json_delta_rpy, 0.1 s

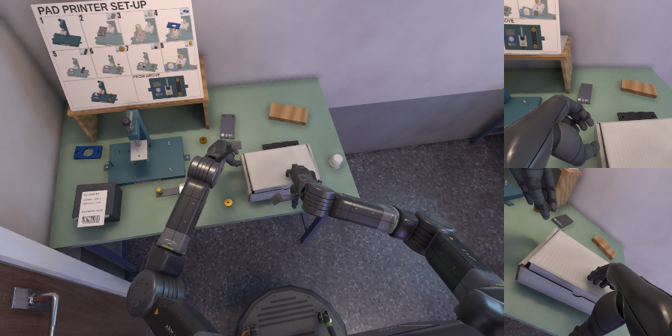R 481 0 103, 4 1 -100, 100 -8 4, 92, tips 15 -7 125, 21 100 125, 4 100 125, -12 100 121, -28 100 105. L 600 162 139, 6 -59 -81, -96 -25 10, 26, tips 15 -26 125, 21 -67 125, 4 -67 125, -13 -68 121, -27 -69 109. Base. Camera 125 240 1004, 44 -12 -89, -17 -98 5

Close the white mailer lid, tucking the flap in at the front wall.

{"right": {"position": {"x": -0.3, "y": -0.3, "z": -6.6}}, "left": {"position": {"x": -9.0, "y": 21.4, "z": 0.2}, "rotation": {"roll": 1.3, "pitch": -1.6, "yaw": 0.5}}}
